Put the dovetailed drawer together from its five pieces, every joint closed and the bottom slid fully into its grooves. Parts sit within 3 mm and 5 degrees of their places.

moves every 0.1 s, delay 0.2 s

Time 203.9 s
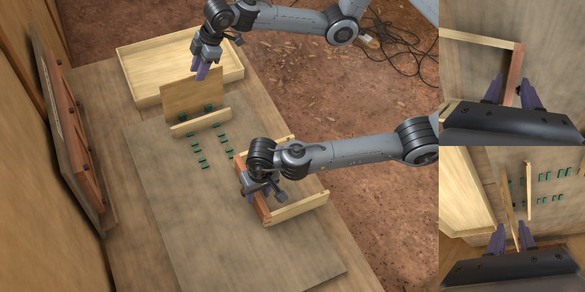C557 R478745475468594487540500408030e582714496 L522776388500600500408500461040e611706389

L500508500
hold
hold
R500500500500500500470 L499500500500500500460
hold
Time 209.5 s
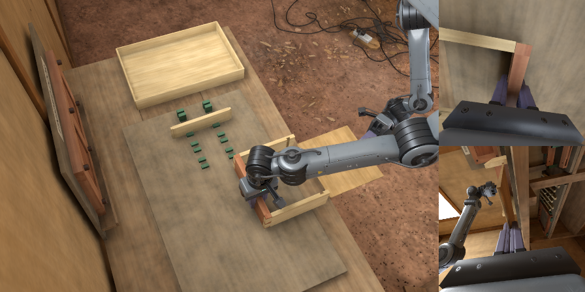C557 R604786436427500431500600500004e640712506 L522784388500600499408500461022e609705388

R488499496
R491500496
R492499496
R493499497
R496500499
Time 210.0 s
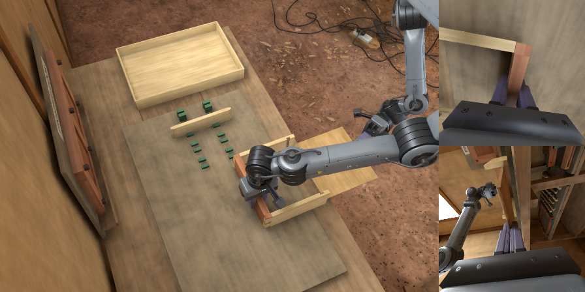C557 R599786434427500431500600500004e637713507 L522784388500600499408500461022e609705388

R498500500
hold
R500499500
R498499499
R489499495
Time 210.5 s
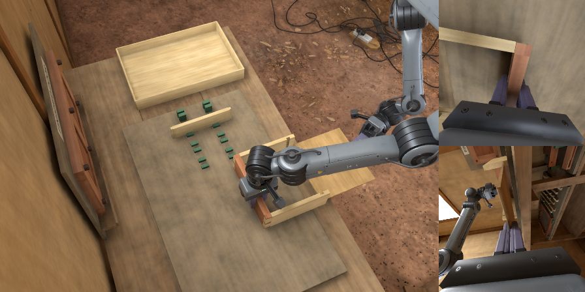C557 R597786433427500431500600500004e636713508 L522784388500600499408500461022e609705388

R478500490
R470499487499500501500
R468499486
R467499485
R466499485
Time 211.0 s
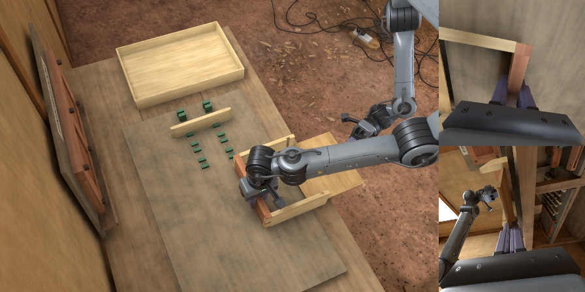C557 R585786428427499432499600499004e629716507 L522784388500600499408500461022e609705388

R467499485
R467500486
R467500486
R468499486500501500500
R475499489
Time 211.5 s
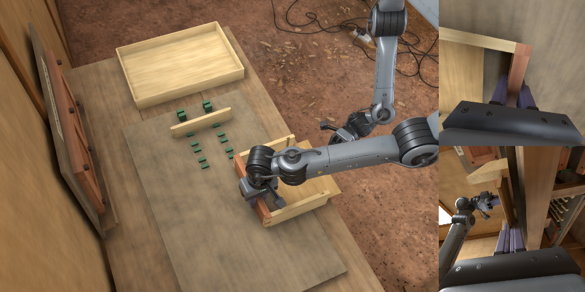C557 R568786421427499431499600499004e621718505 L522784388500600499408500461022e609705388

R482499492
R488499495
R492500496
R495500498
hold
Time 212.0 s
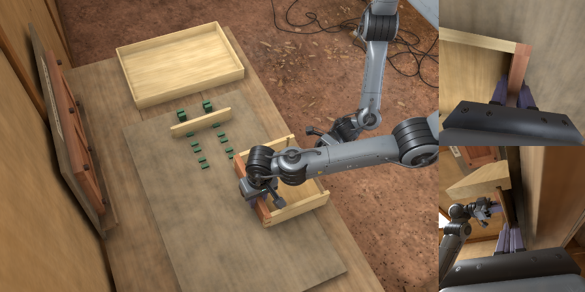C557 R557786416427499432500600500004e613718500 L522784388500600499408500461022e609705388

hold
R498499499500500500520
hold
hold
hold
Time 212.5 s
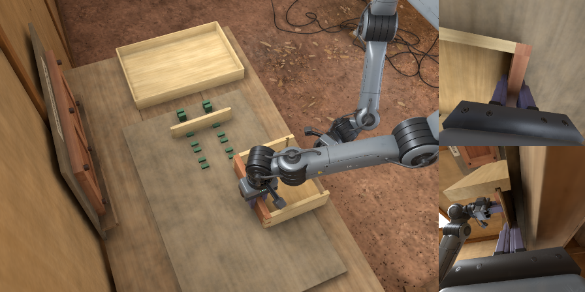C557 R557786416427500432500600500008e613718501 L522784388500600499408500461022e609705387

R501500501
hold
R502501502
R510501509
R518499517499501500500
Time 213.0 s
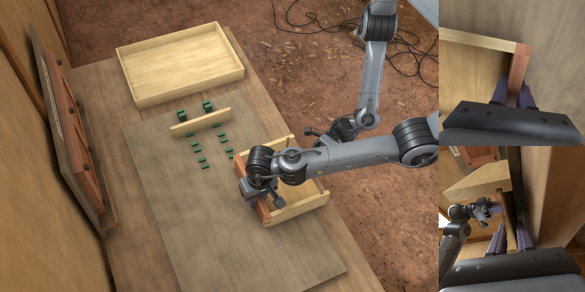C557 R556786416427499432500600500024e613718501 L522784388500600499408500461022e609705388

R519495520496502498500
R515488518491503495500
R507478514484506490500
R501468511477508486500
R497462510473510483500
